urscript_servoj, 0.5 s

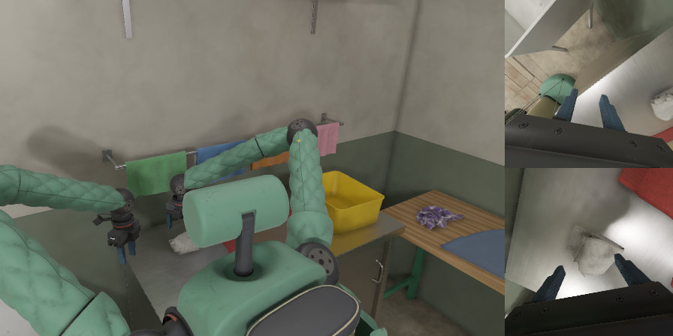R joints -54 140 44 111 105 -60 113, 760 -235 90, 9 0 -100, -82 -56 -7, 91. L joints 133 28 -128 122 117 -60 106, 619 46 161, 0 0 -100, 52 -85 0, 40. Torso joints 643. Base. Camera -437 406 948, 70 -59 -40, -64 -77 3
servoj([-0.9384, 2.4363, 0.7691, 1.9332, 1.8244, -1.0501, 1.9677]) # right
rq_move(44) # right
servoj([2.3203, 0.4907, -2.2422, 2.1362, 2.0339, -1.0389, 1.8435]) # left
rq_move(162) # left
set_torso([0.643])
set_base([0.000, 0.000, 0.0000])

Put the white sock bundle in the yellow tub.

servoj([-0.9597, 2.4232, 0.8000, 1.9262, 1.8437, -1.0864, 1.6055]) # right
rq_move(28) # right
set_base([0.000, 0.000, 0.0003])
